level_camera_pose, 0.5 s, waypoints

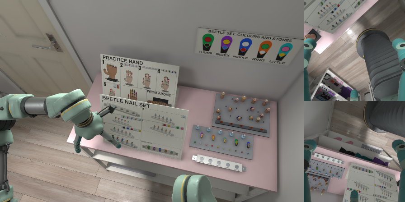R 45 761 63, 0 100 0, -91 0 42, 142, tips 0 -82 147, 71 41 147, -71 41 147. L -255 752 288, 0 100 0, 91 0 -42, 142, tips 0 82 147, 71 -41 147, -71 -41 147. Base. Camera 1149, -7 87 49, 100 8 0
R511690266500600500409500542142t500500500i500500500m500500500 L436688322500600500591500458142t500500500i500500500m500500500 B500500500

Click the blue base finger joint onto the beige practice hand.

R512690266 L437688322 B520469580
